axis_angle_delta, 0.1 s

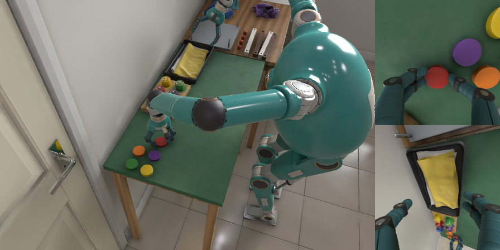R 533 -271 137, 40 32 -86, -92 14 -38, 100, tips 0 -59 146, 12 58 147, -12 57 147. L 523 321 16, -1 0 -100, 71 70 -1, 38, tips 0 28 145, 12 -26 146, -12 -28 146. Base. Camera 181 1010 1009, 21 -62 -76, -94 -33 1

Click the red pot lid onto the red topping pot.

right position: 0.0 0.0 0.0; gripper: 10.0; thumb: 0.0 0.0 0.0; index: 0.0 0.0 0.0; middle: 0.0 0.0 0.0
left position: 0.0 -0.1 1.3; rotation: 0.90 0.16 0.42 0.1; gripper: 2.3; thumb: 0.0 -3.3 -1.4; index: 0.0 2.7 -1.0; middle: 0.0 2.7 -0.9
base: 0.0 0.0 0.0
